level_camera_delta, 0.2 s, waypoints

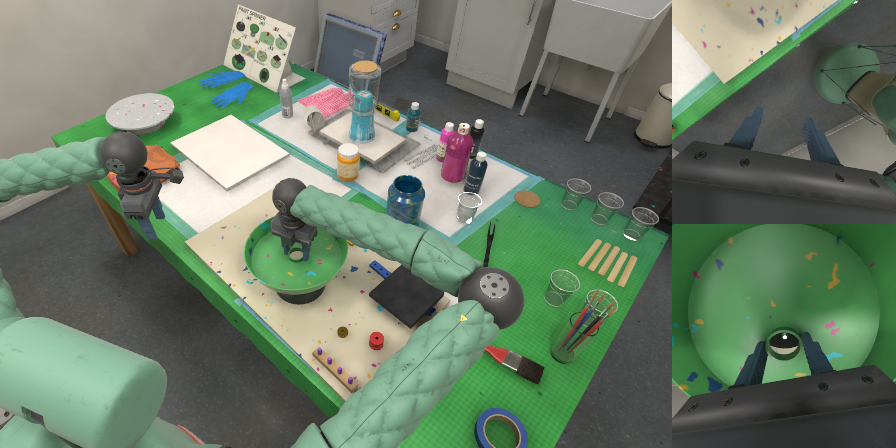R -110 910 769, 0 100 0, 92 0 -39, 48. L -432 744 718, 1 100 0, 0 0 -100, 57. Base. Camera 1061, 0 72 69, 100 0 0

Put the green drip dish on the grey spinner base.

R500505499500500500488 L500500500500500500500 B500500500
